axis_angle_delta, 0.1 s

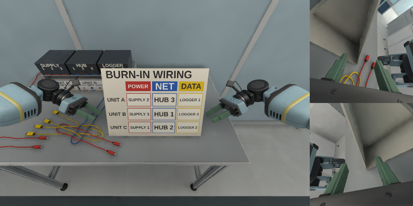R 498 -247 89, -28 84 -47, 86 1 -51, 56. L 501 259 93, -27 -85 -46, -86 0 50, 56. Base. Head 0 48. Camera 164 0 547, 67 0 -74, 0 -100 0

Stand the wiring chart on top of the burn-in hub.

right position: 0.0 1.9 0.0
left position: 0.0 -2.0 0.0; rotation: 0.24 0.14 -0.96 0.1
base: 0.0 0.0 0.0
